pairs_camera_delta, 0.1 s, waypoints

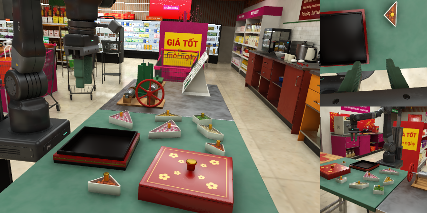R -202 -67 671, -6 95 29, -10 29 -95, 43. Base. Camera 1238, 5 -95 -29

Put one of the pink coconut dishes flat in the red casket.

position x=+52 y=-16 z=+63 rotation rx=+0.0 ry=+1.0 rz=-0.1 grip=-6 | base forward=+0 left=+0 turn_left=+0.0
